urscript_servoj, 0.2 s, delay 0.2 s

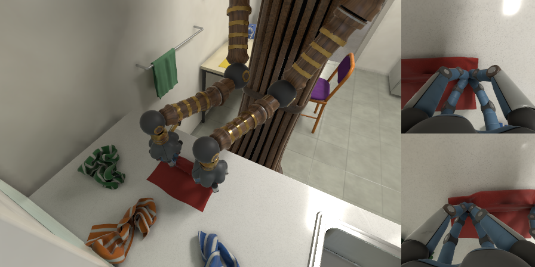R joints -52 29 65 84 -30 -107 -66, 606 -162 958, -21 -2 -98, 59 80 -14, 5, tips 0 -11 182, 8 0 183, 2 13 181, -12 1 181. L joints -52 22 44 81 -12 -108 -29, 577 34 940, -21 -2 -98, -78 61 15, 4, tips 0 13 175, 10 1 173, 1 -11 174, -10 2 174. Torso joints 637. Camera 936 250 1701, -53 -40 -75, -61 79 0
servoj([-0.9087, 0.5007, 1.1297, 1.4576, -0.5233, -1.8689, -1.1603]) # right
rq_move(249) # right
set_thumb([0.000, -0.011, 0.182]) # right
set_index([0.008, 0.000, 0.183]) # right
set_middle([0.002, 0.013, 0.181]) # right
set_ring([-0.012, 0.001, 0.181]) # right
servoj([-0.9074, 0.3779, 0.7752, 1.4179, -0.2120, -1.8879, -0.5005]) # left
rq_move(249) # left
set_thumb([0.000, 0.013, 0.175]) # left
set_index([0.010, 0.001, 0.173]) # left
set_middle([0.001, -0.011, 0.174]) # left
set_ring([-0.010, 0.002, 0.174]) # left
set_torso([0.637])

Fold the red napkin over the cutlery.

servoj([-0.9053, 0.5013, 1.1278, 1.4514, -0.5234, -1.8626, -1.1594]) # right
rq_move(255) # right
set_thumb([0.000, 0.010, 0.169]) # right
set_index([-0.021, 0.000, 0.165]) # right
set_middle([0.000, -0.014, 0.164]) # right
set_ring([0.014, 0.000, 0.164]) # right
servoj([-0.9053, 0.3779, 0.7747, 1.4134, -0.2125, -1.8815, -0.5012]) # left
rq_move(255) # left
set_thumb([0.000, 0.005, 0.170]) # left
set_index([-0.001, 0.000, 0.166]) # left
set_middle([0.000, 0.001, 0.167]) # left
set_ring([0.001, 0.000, 0.167]) # left
